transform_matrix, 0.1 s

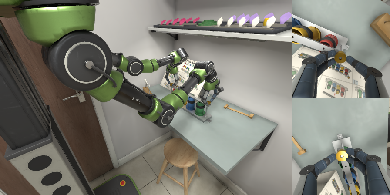R 725 -150 996, 1 0 -100, -98 19 -1, 23, tips 0 -21 143, 12 20 145, -12 19 145. L 725 184 996, 0 0 -100, -30 95 0, 24, tips 0 20 144, 12 -21 147, -12 -21 146. Base. Camera 51 -568 1484, 43 74 -52, 84 -54 -8
right matrix: -0.187 -0.982 0.005 0.725 -0.982 0.187 -0.003 -0.150 0.002 -0.006 -1.000 0.996; gripper: 0.023; thumb: 0.000 -0.021 0.143; index: 0.012 0.020 0.145; middle: -0.012 0.019 0.145
left matrix: -0.954 -0.299 -0.001 0.725 -0.299 0.954 0.003 0.184 0.000 0.003 -1.000 0.996; gripper: 0.024; thumb: 0.000 0.020 0.144; index: 0.012 -0.021 0.147; middle: -0.012 -0.021 0.146
base: 0.000 0.000 0.000

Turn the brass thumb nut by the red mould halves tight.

right matrix: -0.306 -0.952 0.000 0.725 -0.952 0.306 0.001 -0.150 -0.001 0.000 -1.000 0.995; gripper: 0.008; thumb: 0.000 -0.016 0.142; index: 0.012 0.015 0.144; middle: -0.012 0.014 0.144
left matrix: -0.984 -0.176 0.002 0.726 -0.176 0.984 -0.002 0.183 -0.001 -0.002 -1.000 0.996; gripper: 0.022; thumb: 0.000 0.019 0.145; index: 0.012 -0.019 0.146; middle: -0.012 -0.018 0.146
